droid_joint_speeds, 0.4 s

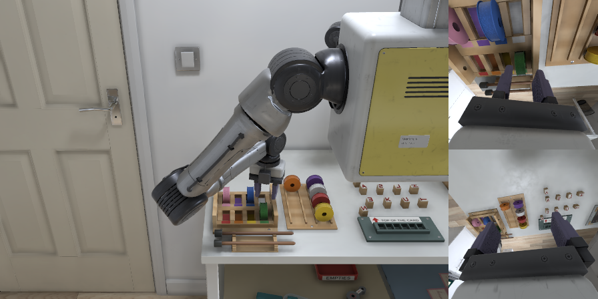R joints 75 9 -75 82 -107 100 -110, 541 33 328, 0 0 -100, 0 -100 0, 94. L joints -1 43 -32 127 35 -98 30, 300 254 106, 0 0 -100, -28 -96 0, 38. Torso joints 587. Base. Camera -732 363 824, 87 1 -49, 1 -100 -1

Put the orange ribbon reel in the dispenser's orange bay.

[0.00, 0.00, 0.00, 0.00, 0.00, 0.00, 0.00, 0.00, 0.42, -0.11, -0.29, -0.20, 0.09, -0.05, -0.63, 0.60, 0.000, 0.000, 0.000, 0.000]
